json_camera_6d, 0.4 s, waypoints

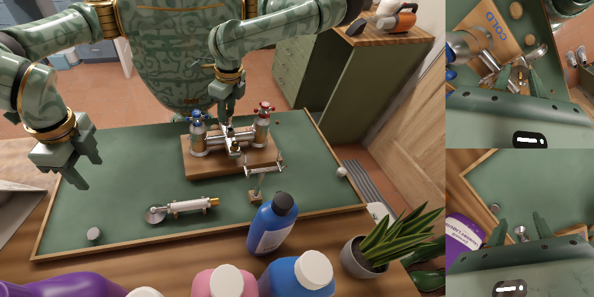R -282 49 476, -2 65 76, 7 -76 65, 54. L 10 -100 656, -2 65 76, 54 -63 56, 36. Base. Camera 1440, 3 -65 -76
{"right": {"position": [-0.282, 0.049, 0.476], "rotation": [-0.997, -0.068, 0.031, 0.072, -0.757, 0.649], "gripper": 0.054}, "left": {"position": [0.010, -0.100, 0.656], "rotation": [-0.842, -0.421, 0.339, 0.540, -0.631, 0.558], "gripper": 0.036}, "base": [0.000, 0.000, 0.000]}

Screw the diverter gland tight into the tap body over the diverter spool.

{"right": {"position": [-0.282, 0.049, 0.476], "rotation": [-0.997, -0.067, 0.031, 0.071, -0.757, 0.650], "gripper": 0.054}, "left": {"position": [0.010, -0.099, 0.657], "rotation": [-0.145, -0.760, 0.634, 0.989, -0.097, 0.111], "gripper": 0.000}, "base": [0.000, 0.000, 0.000]}
